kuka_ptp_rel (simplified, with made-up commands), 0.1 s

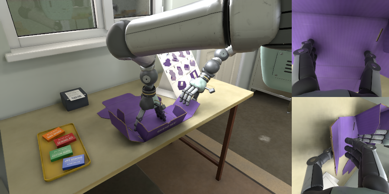R joints 65 63 -107 103 -20 11 41, 472 -186 41, 19 67 -71, 7 72 69, 22, tips 0 -21 145, 23 20 146, 0 19 147, -23 19 146. L joints 78 12 -109 76 -66 -6 53, 530 51 17, 0 -1 -100, 20 98 0, 126, tips 0 76 145, 23 -74 147, 0 -74 147, -23 -74 147. Torso joints 769. Base. Camera 35 621 544, 59 -66 -46, -75 -66 -2

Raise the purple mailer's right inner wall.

R: PTP_REL {A1 1.35, A2 -0.23, A3 0.50, A4 1.81, A5 -2.21, A6 -2.38, A7 1.69}
R: GRIP(16.0)
R: SET_thumb({thumb_x 0.0, thumb_y 2.1, thumb_z -1.0})
R: SET_middle({middle_x 0.0, middle_y -1.3, middle_z -0.5})
L: GRIP(116.5)
